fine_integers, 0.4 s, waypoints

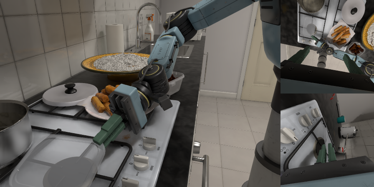R 388 145 66, 33 87 -37, 13 35 93, 7. L 421 15 394, 0 0 -100, 0 -100 0, 110. Camera 203 464 322, 28 -88 -38, -96 -29 -1
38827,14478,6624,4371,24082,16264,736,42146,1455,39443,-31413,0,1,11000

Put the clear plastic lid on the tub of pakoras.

38214,11183,13044,5607,22430,16516,0,42147,1453,39445,-31413,0,1,11000
